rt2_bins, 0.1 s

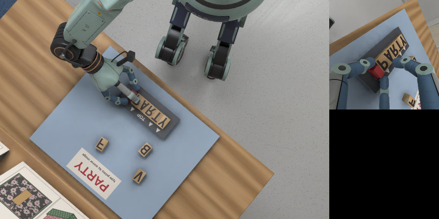R 381 -120 64, 22 69 -69, 96 -2 29, 38, tips 0 -27 147, 22 13 146, -23 14 147. Base. Camera 533 34 1386, -11 -4 -99, -33 95 0

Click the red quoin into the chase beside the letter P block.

0 128 127 133 128 128 128 150 128 128 128 128 128 128 128 128 128 128 128 128
